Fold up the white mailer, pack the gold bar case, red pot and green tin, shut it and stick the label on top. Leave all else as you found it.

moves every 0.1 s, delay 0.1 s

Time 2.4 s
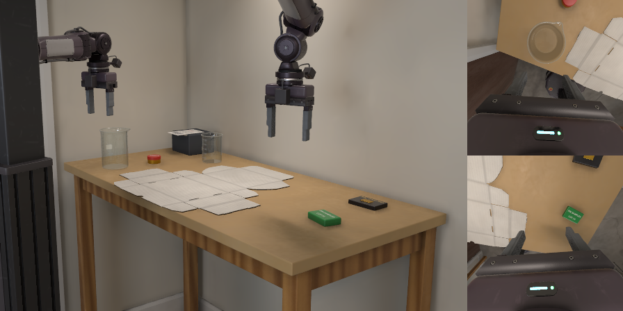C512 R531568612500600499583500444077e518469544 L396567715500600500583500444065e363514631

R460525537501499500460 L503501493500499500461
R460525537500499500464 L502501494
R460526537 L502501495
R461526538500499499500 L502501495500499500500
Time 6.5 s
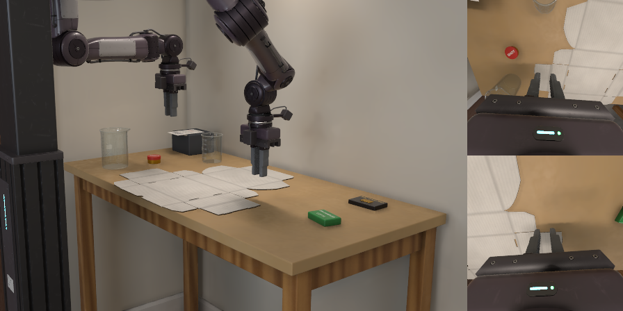C512 R517596636500600500562500422020e502495567 L450569719500600500562499422019e388514654

R500506500 L500519500
R499509500 L501529500
R499510500 L501534499
R499512499 L500537499
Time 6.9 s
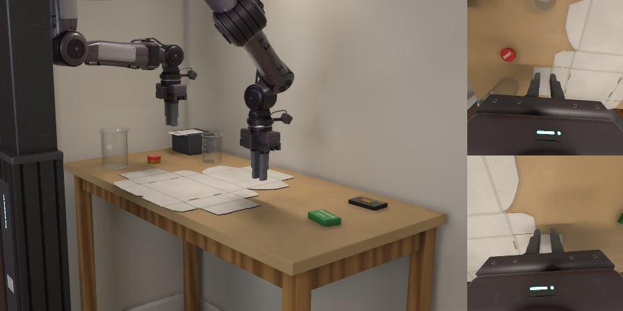C512 R517599636500600500562500422020e502495569 L451578719500600500562499422019e387514656

R499512499 L501538499
R499512500 L501538499
R499512500 L501537499501501500500
R500512499 L501535499
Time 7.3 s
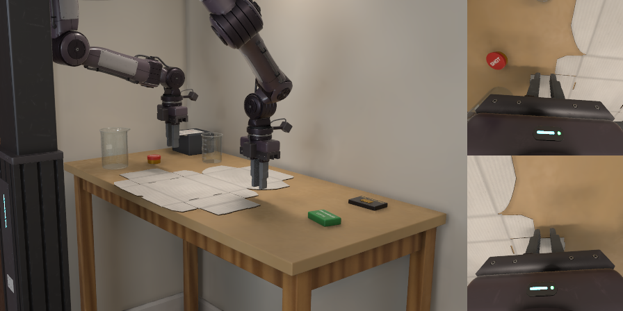C512 R517606636500600500562500422020e500497572 L451598719500600500562500421019e387514662

R499512499 L502531498
R499512500 L502528496
R499512500500501500500 L502525496
R499509500 L501517497
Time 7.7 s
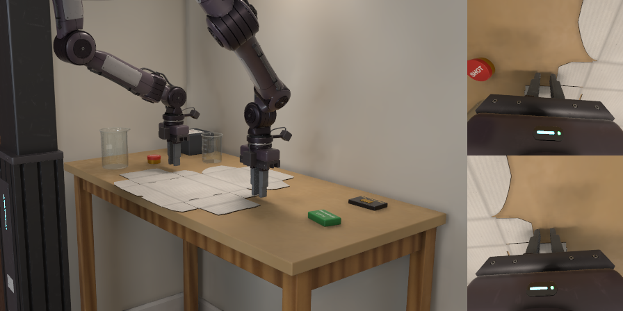C512 R517611636500600500562500422020e498498575 L452610718500600500561500421019e390513666

R498505501 L501508498
R496502503 L503502495
R494501506 L505501493
R493499506 L505499493
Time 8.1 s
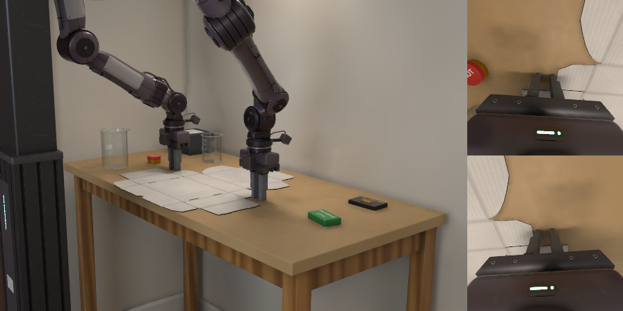C512 R517613636501600500561499421019e496498578 L453613717500600501562501421019e392513667

R494495505 L503496495
R496488504 L503488495
R494481506 L504481493
R491478508 L506479489
